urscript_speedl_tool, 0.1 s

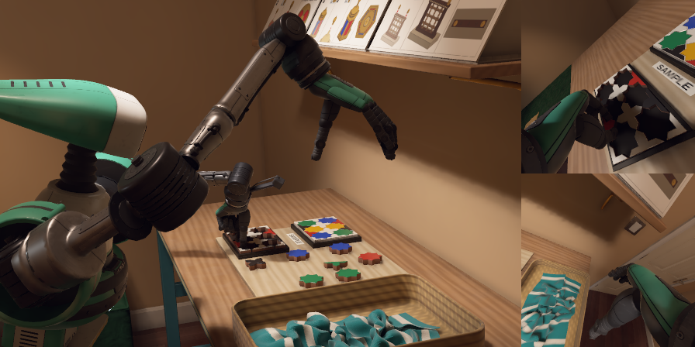R 135 248 1185, 0 100 0, 100 0 -7, 96, tips 15 -12 123, 21 106 124, 4 106 125, -13 107 122, -28 104 102. L -89 602 1821, 0 100 0, 28 0 -96, 8, tips 16 -30 124, 16 -60 126, 7 -45 63, -11 -43 56, -22 -42 51. Base. Camera 636, -1 23 97, 100 6 0

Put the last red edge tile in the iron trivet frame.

speedl(in_tool([0.000, 0.000, 0.000, 0.00, 0.00, 0.00]), a=5) # right
rq_move(0) # right
set_thumb([0.000, 0.000, 0.000]) # right
set_index([0.000, 0.000, 0.000]) # right
set_middle([0.000, 0.000, 0.000]) # right
set_ring([0.000, 0.000, 0.000]) # right
set_little([0.000, 0.000, 0.000]) # right
speedl(in_tool([0.000, 0.000, 0.000, 0.00, 0.00, 0.00]), a=5) # left
rq_move(227) # left
set_thumb([0.000, 0.011, 0.000]) # left
set_index([0.000, -0.011, 0.000]) # left
set_middle([0.000, 0.000, 0.000]) # left
set_ring([0.000, 0.000, 0.000]) # left
set_little([0.000, 0.000, 0.000]) # left
set_base([0.000, 0.000, 0.00])
